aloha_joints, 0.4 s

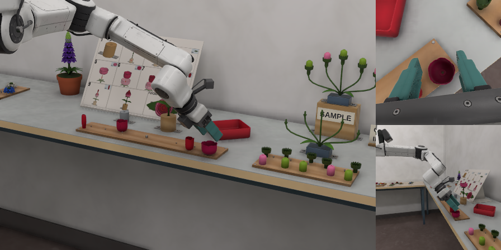R joints 5 90 113 95 -43 -49 101, 740 -454 834, 46 -49 -74, -73 -68 0, 55. Torso joints 384. Camera -987 -633 1424, 94 13 -31, 15 -99 3
[0.087, 1.578, 1.973, 1.661, -0.742, -0.854, 1.765, 0.58, 0.384]

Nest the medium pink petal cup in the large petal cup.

[0.107, 1.527, 1.979, 1.636, -0.687, -0.891, 1.713, 0.58, 0.384]
